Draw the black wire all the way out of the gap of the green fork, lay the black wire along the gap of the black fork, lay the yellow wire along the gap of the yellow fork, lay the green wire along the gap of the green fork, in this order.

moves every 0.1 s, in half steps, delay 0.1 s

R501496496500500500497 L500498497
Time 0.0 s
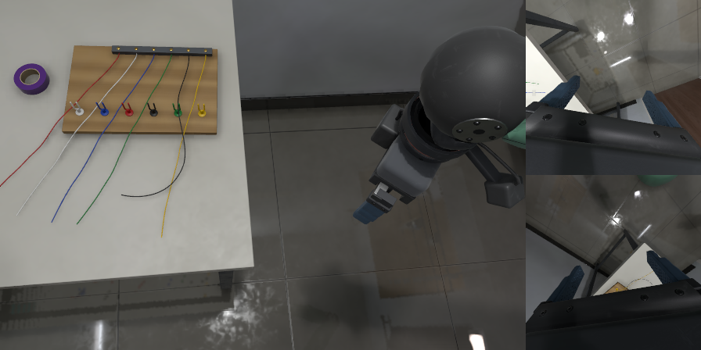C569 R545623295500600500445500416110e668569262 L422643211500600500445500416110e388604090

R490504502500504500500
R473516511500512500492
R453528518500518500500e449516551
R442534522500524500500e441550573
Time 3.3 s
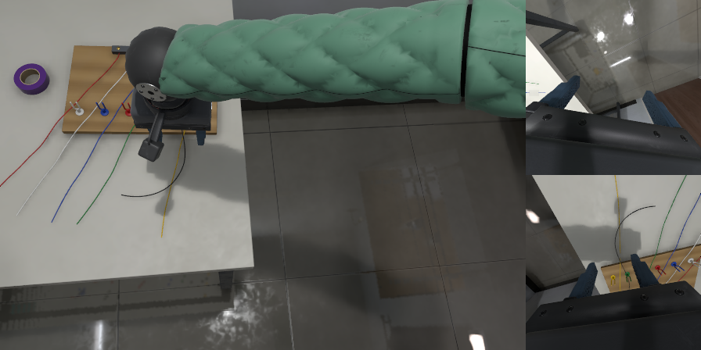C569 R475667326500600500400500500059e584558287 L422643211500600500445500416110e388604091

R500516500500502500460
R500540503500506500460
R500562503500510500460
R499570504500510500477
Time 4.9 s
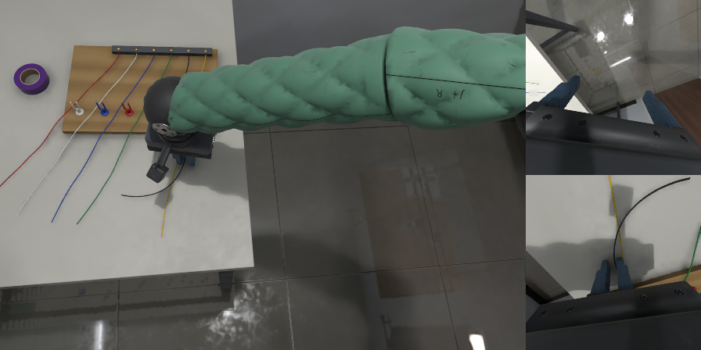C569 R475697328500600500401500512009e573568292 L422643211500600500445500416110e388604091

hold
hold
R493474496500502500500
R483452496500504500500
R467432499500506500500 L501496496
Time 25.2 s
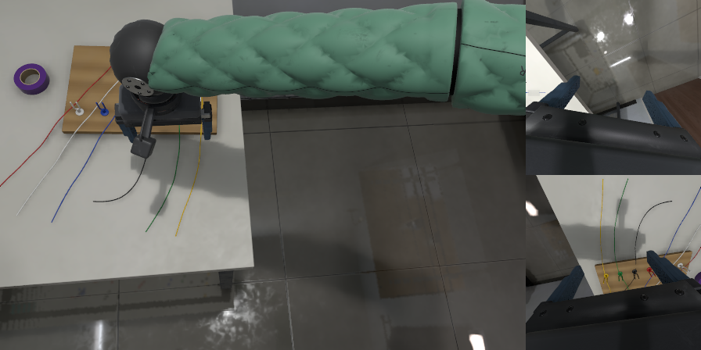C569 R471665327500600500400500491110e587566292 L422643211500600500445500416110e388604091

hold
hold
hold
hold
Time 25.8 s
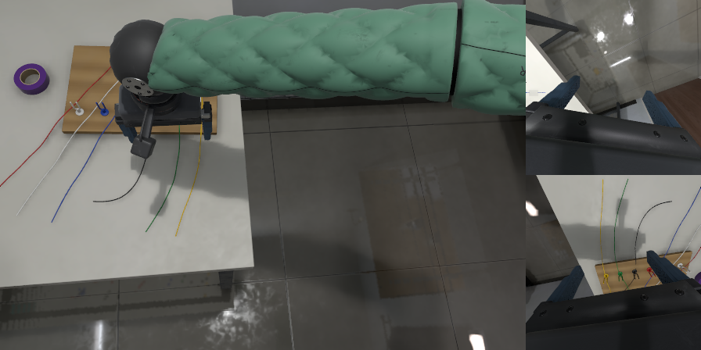C569 R471665327500600500400500491110e587566292 L422643211500600500445500416110e388604090

done
